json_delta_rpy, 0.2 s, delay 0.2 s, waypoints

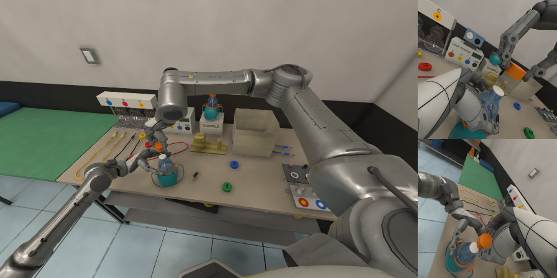R 563 40 224, 0 0 -100, 80 60 -1, 31, tips 14 25 134, 25 72 135, 6 73 135, -11 67 131. L 561 41 119, -30 -87 -39, -95 32 0, 84, tips 10 -1 134, 25 -101 136, 6 -101 136, -11 -102 132. Base. Head -18 42. Camera 135 -25 608, 71 -23 -67, -31 -95 0

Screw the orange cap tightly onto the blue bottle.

{"right": {"position": {"x": 0.3, "y": 0.3, "z": -0.4}, "grip": 0.16, "thumb": {"thumb_x": 0.2, "thumb_y": 14.8, "thumb_z": -3.3}, "index": {"index_x": -1.4, "index_y": -9.7, "index_z": -2.7}, "middle": {"middle_x": 0.0, "middle_y": -4.9, "middle_z": -1.9}, "ring": {"ring_x": 0.0, "ring_y": -0.1, "ring_z": 0.0}}, "left": {"position": {"x": -0.2, "y": 3.2, "z": 0.0}, "rotation": {"roll": 0.3, "pitch": -0.2, "yaw": -0.2}, "grip": 0.66, "thumb": {"thumb_x": 1.6, "thumb_y": -8.7, "thumb_z": 0.0}, "index": {"index_x": 0.0, "index_y": 8.3, "index_z": 0.0}, "middle": {"middle_x": 0.0, "middle_y": 8.6, "middle_z": 0.0}, "ring": {"ring_x": 0.0, "ring_y": 7.0, "ring_z": 0.0}}, "base": {"forward": -0.4, "left": -0.1, "turn_left": 0.0}}
